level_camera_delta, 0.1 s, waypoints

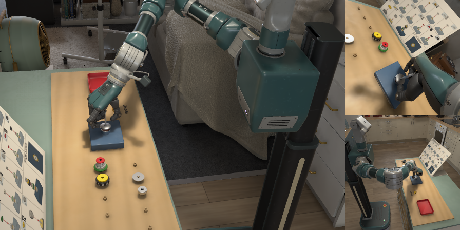R -151 831 1098, 1 100 1, -74 1 -68, 26, tips 16 18 107, 16 75 108, 6 44 74, -10 40 66, -21 39 59. Base. Camera 894, 4 58 81, 100 -7 0

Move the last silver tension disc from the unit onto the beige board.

R500512500499500500491t501505500i501491500m500500500r500500500l500500500 B500500500
